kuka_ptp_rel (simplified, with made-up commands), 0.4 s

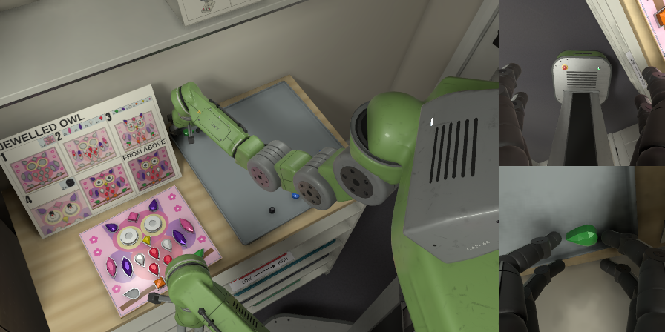R joints 38 29 12 53 142 89 99, 523 -612 26, 12 -35 -93, 95 30 1, 43, tips 18 -29 147, 18 29 146, -18 30 146, -18 -29 147. L joints -32 -33 85 58 124 143 -114, 388 6 135, 0 0 -100, 0 -100 0, 126, tips 18 74 147, 18 -74 147, -18 -74 147, -18 74 147. Torso joints 745. Base. Camera 291 284 1224, 2 -54 -84, -99 -11 5

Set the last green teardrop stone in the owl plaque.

R: GRIP(29.6)
R: SET_thumb({thumb_x 0.0, thumb_y 8.5, thumb_z 0.0})
R: SET_index({index_x 0.0, index_y -6.6, index_z 0.0})
R: SET_middle({middle_x 0.0, middle_y -6.4, middle_z 0.0})
R: SET_ring({ring_x 0.0, ring_y 7.1, ring_z 0.0})
